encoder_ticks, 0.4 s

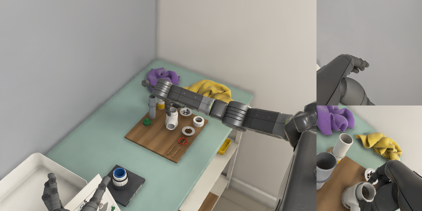R joints 57 25 -31 47 2 -102 96, 575 -452 94, -1 0 -100, -16 -99 0, 21, tips 15 21 124, 15 70 125, 7 44 68, -10 40 61, -21 40 55. L joints 30 38 16 120 69 -54 88, 484 279 521, 42 -89 17, -90 -43 -1, 96, tips 15 12 123, 21 -106 124, 4 -106 125, -13 -107 122, -28 -104 102. Torso joints 363. Base. Camera 139 614 1142, 32 -68 -66, -90 -44 2
2700,2329,1698,2582,2069,884,3140,21,15,21,124,15,70,125,7,44,68,-10,40,61,-21,40,55,2389,2479,2229,3411,2831,1432,3046,96,15,12,123,21,-106,124,4,-106,125,-13,-107,122,-28,-104,102,363,0,0,2048

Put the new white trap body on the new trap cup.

2708,2346,1677,2607,2100,866,3140,6,16,39,120,17,53,121,7,44,64,-10,41,57,-21,41,52,2389,2479,2229,3411,2832,1432,3046,96,15,12,123,21,-106,124,4,-106,125,-13,-107,122,-28,-104,102,363,0,0,2048
